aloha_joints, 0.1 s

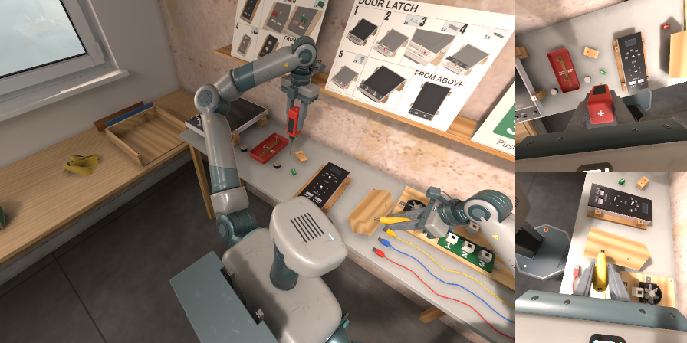R joints 103 42 -68 114 -62 85 -23, 493 -88 967, 1 48 -88, 98 18 11, 31. L joints 155 50 -115 92 -48 116 -133, 446 368 1132, 0 0 -100, 7 -100 0, 42. Torso joints 446. Base. Camera -130 -126 1654, 43 54 -72, 78 -63 0
[2.713, 0.870, -2.009, 1.604, -0.844, 2.016, -2.330, 0.33, 1.803, 0.736, -1.186, 1.985, -1.079, 1.483, -0.404, 0.24, 0.446, 0.000, 0.000, 0.000]

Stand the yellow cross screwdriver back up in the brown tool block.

[2.714, 0.870, -2.009, 1.604, -0.844, 2.016, -2.330, 0.25, 1.913, 0.594, -1.247, 1.921, -1.088, 1.602, -0.325, 0.16, 0.446, 0.000, 0.000, 0.000]
